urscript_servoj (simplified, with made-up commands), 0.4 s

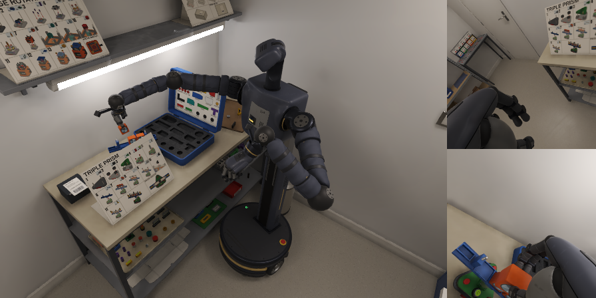R joints 99 42 -112 44 -106 94 -90, 614 -539 290, -17 8 -98, -5 -100 -7, 24, tips 15 28 124, 24 67 125, 6 67 125, -10 43 56, -22 42 51. L joints 58 53 -31 133 70 -101 41, 439 202 388, -1 0 -100, -94 34 1, 21, tips 15 -29 125, 24 -65 125, 7 -65 125, -10 -41 66, -21 -39 60. Torso joints 840. Base. Camera 974 792 1192, -49 -60 -64, -79 62 2
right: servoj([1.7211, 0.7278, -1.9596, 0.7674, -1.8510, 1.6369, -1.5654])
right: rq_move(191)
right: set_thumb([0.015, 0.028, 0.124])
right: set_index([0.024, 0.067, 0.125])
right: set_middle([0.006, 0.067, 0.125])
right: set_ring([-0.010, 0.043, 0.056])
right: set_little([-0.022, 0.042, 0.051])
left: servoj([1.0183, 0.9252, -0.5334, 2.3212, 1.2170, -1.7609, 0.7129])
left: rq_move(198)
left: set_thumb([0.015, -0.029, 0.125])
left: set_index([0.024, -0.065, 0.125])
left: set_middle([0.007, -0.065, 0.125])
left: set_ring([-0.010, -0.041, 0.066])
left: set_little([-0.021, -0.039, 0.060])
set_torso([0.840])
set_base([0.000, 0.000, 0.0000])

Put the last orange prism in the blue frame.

right: servoj([1.6588, 0.7069, -2.0101, 0.7497, -1.9353, 1.5648, -1.4723])
right: rq_move(231)
right: set_thumb([0.018, 0.055, 0.114])
right: set_index([0.022, 0.053, 0.121])
right: set_middle([0.005, 0.054, 0.120])
right: set_ring([-0.010, 0.044, 0.056])
right: set_little([-0.021, 0.042, 0.051])
left: servoj([1.0184, 0.9257, -0.5327, 2.3227, 1.2179, -1.7614, 0.7140])
left: set_thumb([0.015, -0.028, 0.125])
left: set_index([0.024, -0.066, 0.126])
left: set_little([-0.022, -0.039, 0.059])
set_base([0.000, 0.000, -0.0001])
